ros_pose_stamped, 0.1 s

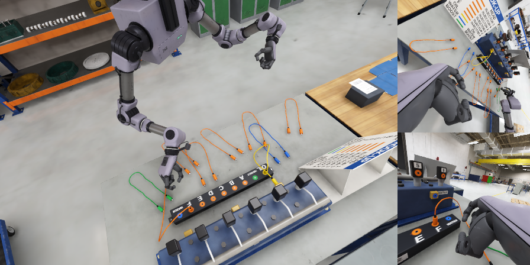R 379 -512 94, 46 -29 -84, -9 -96 28, 13, tips 15 27 109, 23 66 110, 5 44 74, -11 40 66, -27 38 59. L 454 201 273, -48 -86 -19, -68 23 70, 12, tips 15 -27 108, 23 -66 109, 5 -43 74, -11 -40 66, -27 -37 59. Base. Camera 726 -683 893, -41 46 -79, 84 52 -13
right_pose: {position: {x: 0.3795, y: -0.5122, z: 0.0941}, orientation: {x: 0.960, y: -0.009, z: 0.240, w: 0.146}}
right_gripper: {position: 0.0125}
right_thumb: {thumb_x: 0.0153, thumb_y: 0.0272, thumb_z: 0.1088}
right_index: {index_x: 0.0226, index_y: 0.0659, index_z: 0.1097}
right_middle: {middle_x: 0.0050, middle_y: 0.0435, middle_z: 0.0741}
right_ring: {ring_x: -0.0113, ring_y: 0.0398, ring_z: 0.0659}
right_little: {little_x: -0.0271, little_y: 0.0378, little_z: 0.0593}
left_pose: {position: {x: 0.4543, y: 0.2012, z: 0.2735}, orientation: {x: 0.615, y: -0.463, z: 0.084, w: 0.633}}
left_gripper: {position: 0.0123}
left_thumb: {thumb_x: 0.0155, thumb_y: -0.0274, thumb_z: 0.1084}
left_index: {index_x: 0.0226, index_y: -0.0660, index_z: 0.1093}
left_middle: {middle_x: 0.0050, middle_y: -0.0433, middle_z: 0.0741}
left_ring: {ring_x: -0.0113, ring_y: -0.0402, ring_z: 0.0659}
left_little: {little_x: -0.0270, little_y: -0.0373, little_z: 0.0594}
base: {forward: 0.0000, left: 0.0000, turn_left: 0.000}

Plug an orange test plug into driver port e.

right_pose: {position: {x: 0.3582, y: -0.5044, z: 0.0762}, orientation: {x: 0.944, y: -0.166, z: 0.270, w: 0.095}}
right_gripper: {position: 0.0124}
right_thumb: {thumb_x: 0.0153, thumb_y: 0.0273, thumb_z: 0.1088}
right_index: {index_x: 0.0225, index_y: 0.0659, index_z: 0.1097}
right_middle: {middle_x: 0.0050, middle_y: 0.0434, middle_z: 0.0738}
right_ring: {ring_x: -0.0115, ring_y: 0.0398, ring_z: 0.0661}
right_little: {little_x: -0.0275, little_y: 0.0382, little_z: 0.0589}
left_pose: {position: {x: 0.4542, y: 0.2010, z: 0.2734}, orientation: {x: 0.615, y: -0.463, z: 0.084, w: 0.633}}
left_gripper: {position: 0.0121}
left_thumb: {thumb_x: 0.0155, thumb_y: -0.0275, thumb_z: 0.1084}
left_index: {index_x: 0.0222, index_y: -0.0660, index_z: 0.1094}
left_middle: {middle_x: 0.0050, middle_y: -0.0434, middle_z: 0.0734}
left_ring: {ring_x: -0.0114, ring_y: -0.0404, ring_z: 0.0655}
left_little: {little_x: -0.0272, little_y: -0.0373, little_z: 0.0595}
base: {forward: -0.0002, left: 0.0001, turn_left: 0.000}
